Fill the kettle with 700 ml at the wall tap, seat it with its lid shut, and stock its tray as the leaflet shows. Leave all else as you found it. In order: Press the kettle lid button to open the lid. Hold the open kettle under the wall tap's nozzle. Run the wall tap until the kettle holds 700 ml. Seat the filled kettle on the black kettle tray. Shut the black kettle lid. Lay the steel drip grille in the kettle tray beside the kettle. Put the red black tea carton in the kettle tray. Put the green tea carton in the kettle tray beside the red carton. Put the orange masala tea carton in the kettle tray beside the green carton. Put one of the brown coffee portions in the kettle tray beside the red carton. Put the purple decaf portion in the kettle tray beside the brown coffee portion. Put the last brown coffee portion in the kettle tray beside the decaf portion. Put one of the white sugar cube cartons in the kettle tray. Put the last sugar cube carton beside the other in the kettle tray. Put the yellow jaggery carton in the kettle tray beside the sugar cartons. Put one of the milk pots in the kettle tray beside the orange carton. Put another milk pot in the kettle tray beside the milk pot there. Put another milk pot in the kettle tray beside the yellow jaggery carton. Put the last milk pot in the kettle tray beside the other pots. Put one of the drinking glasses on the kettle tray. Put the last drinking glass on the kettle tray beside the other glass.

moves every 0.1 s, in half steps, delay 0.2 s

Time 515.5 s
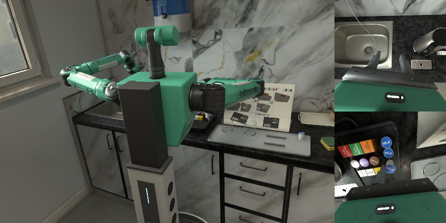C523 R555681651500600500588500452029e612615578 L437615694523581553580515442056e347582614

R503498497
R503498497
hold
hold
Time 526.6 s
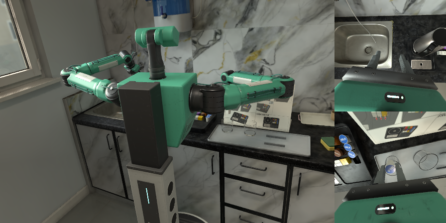C523 R583664625500600500588499452029e635606545 L437615694523581553580515442056e348583614

R402492554e442506590
R403500552e437504588
R408518548
R437552533
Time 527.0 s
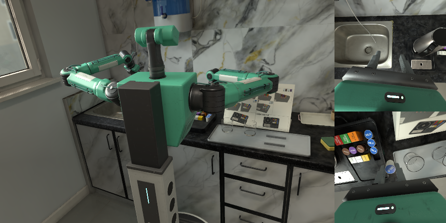C523 R562662637500600499588499452029e625605564 L437616694523581553580515442056e347582614

R468582518
R492582506
R499562497
R501532496
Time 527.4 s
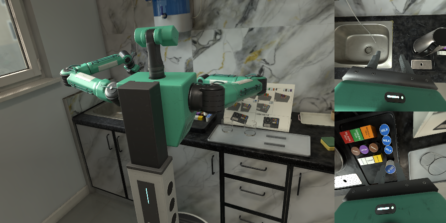C523 R551672644501600499588499452029e614611576 L437616695523581553580515442056e347582614

hold
hold
hold
hold
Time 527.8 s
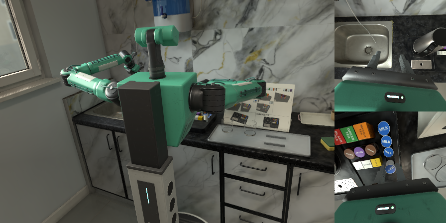C523 R551681644500600500588500452029e613616576 L437615694523581553580515442056e347582614

hold
R501498496
R504498495
hold
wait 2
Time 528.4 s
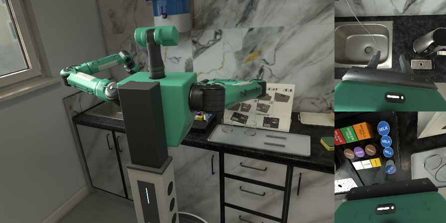C523 R551681644500600500588500452029e614616576 L437616694523581553580515442056e347582614

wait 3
R502502501
R503506503
R503508503
R503510503
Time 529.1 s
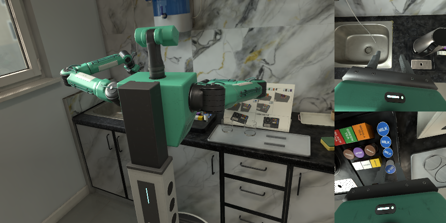C523 R551682644500600500588500452029e614616576 L437616694523581553580515442056e347582614

R502514501e494502506
R503518499
R503522499
R501524498
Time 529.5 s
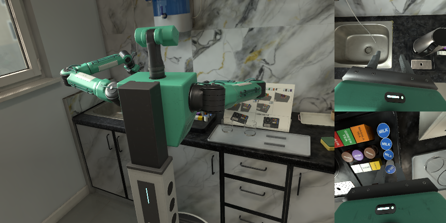C523 R552685645500600500588500452029e613617576 L437616694523581553580515442056e347582614

R501522498
R501518498
hold
hold
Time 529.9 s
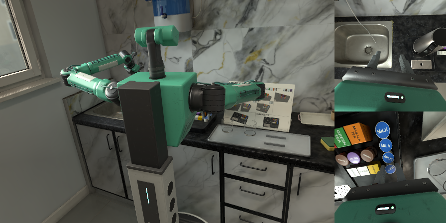C523 R552689645500600500588500452029e612619576 L437616694523581553580515442056e347582614

R501500496
hold
hold
R501500496500500500505
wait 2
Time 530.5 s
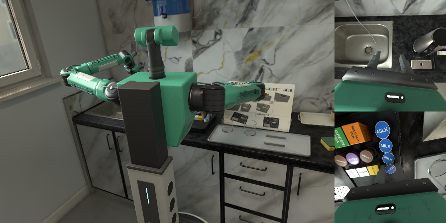C523 R552690645500600500588500452029e612619576 L437616694523581553580515442056e347582614

R501498498
R501486498
R501466498
R504440495500496500500
R508418488500490500500e514458497
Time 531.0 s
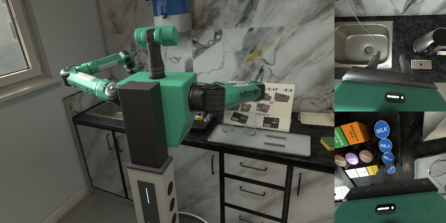C523 R552690645500600500588500452034e612619576 L437616694523581553580515442056e347582614

R518418479500482500500e524452485
R530440468500472500500
R538468460500466500500
R538484458500462500500
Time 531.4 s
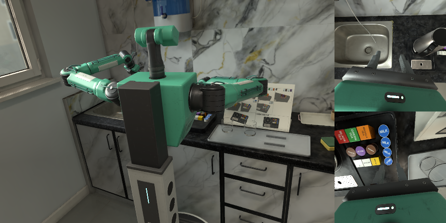C523 R553675643500600500591500458034e616611574 L437616694523581553580515442056e347582614

R538490458500462500540
R538494460500462500540
R538494460500462500540
R538496458498462499524
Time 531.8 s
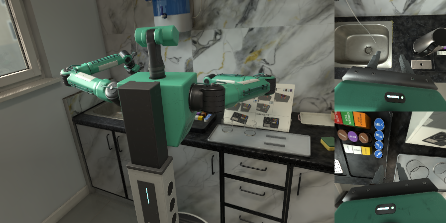C523 R561671635500600500599500483049e623608566 L437615694523581553580515442056e347582614

R538496458498462499500
R538496458500462500500
R538494458500464500500
R538494458500464500500e522488457
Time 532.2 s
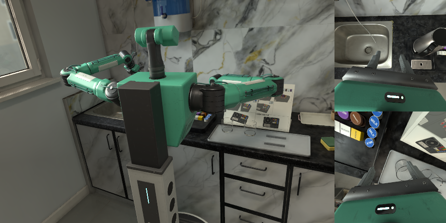C523 R569670627500600500599500511094e629607557 L437616694523581553580515442056e347582614

R538498460500464500500
R538502460500462500500
R531510467500468500500
R521522478500480500500
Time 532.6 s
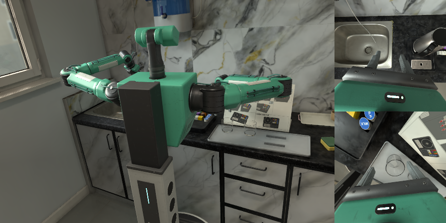C523 R577669619500600500593500537094e635606546 L437616694523581553580515442056e347582614

R510524489
R504514495498498499500
hold
hold
